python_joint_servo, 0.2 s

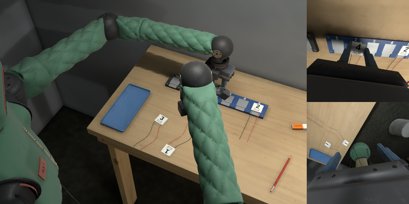R joints 98 39 -74 116 -75 106 -99, 635 -88 280, 0 0 -100, 0 -100 0, 110. L joints 81 41 -77 90 83 -97 85, 869 224 55, 0 0 -100, 60 -80 0, 39. Torso joints 589. Camera 362 -729 1202, 15 63 -76, 95 -30 -6
right.servo_j([1.702, 0.677, -1.283, 2.033, -1.315, 1.851, -1.736])
right.gripper.move(0.110)
left.servo_j([1.407, 0.712, -1.339, 1.575, 1.440, -1.686, 1.487])
left.gripper.move(0.039)
torso.move(0.589)

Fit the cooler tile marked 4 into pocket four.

right.servo_j([1.702, 0.678, -1.283, 2.032, -1.315, 1.851, -1.737])
left.servo_j([1.445, 0.652, -1.320, 1.512, 1.455, -1.730, 1.519])
left.gripper.move(0.034)
